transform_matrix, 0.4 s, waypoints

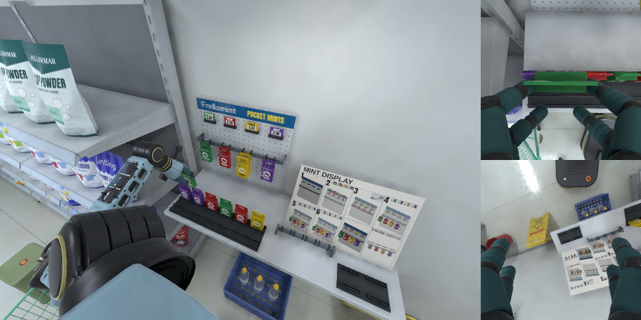R 374 -169 592, 0 0 -100, 0 100 0, 112, tips 19 -66 131, 19 66 131, -19 66 131, -19 -66 131. L 311 596 231, 42 15 -90, 34 -94 0, 51, tips 19 33 131, 19 -34 131, -19 -24 129, -19 23 130. Base. Head 45 40. Camera 111 61 762, 54 54 -64, 71 -71 0
right matrix: -1.000 0.002 0.001 0.374 0.002 1.000 0.002 -0.169 -0.001 0.002 -1.000 0.592; gripper: 0.112; thumb: 0.019 -0.066 0.131; index: 0.019 0.066 0.131; middle: -0.019 0.066 0.131; ring: -0.019 -0.066 0.131
left matrix: 0.841 0.343 0.419 0.311 0.309 -0.939 0.149 0.596 0.444 0.005 -0.896 0.231; gripper: 0.051; thumb: 0.019 0.033 0.131; index: 0.019 -0.034 0.131; middle: -0.019 -0.024 0.129; ring: -0.019 0.023 0.130
base: 0.000 0.000 0.000
head: 0.786 0.697

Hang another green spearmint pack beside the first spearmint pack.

right matrix: -1.000 0.002 0.000 0.375 0.002 1.000 0.002 -0.168 0.000 0.002 -1.000 0.592
left matrix: 0.882 0.341 0.324 0.375 0.321 -0.940 0.115 0.649 0.344 0.002 -0.939 0.233; gripper: 0.036; thumb: 0.019 0.030 0.131; index: 0.019 -0.029 0.131; middle: -0.019 -0.029 0.131; ring: -0.019 0.028 0.130
head: 0.784 0.697
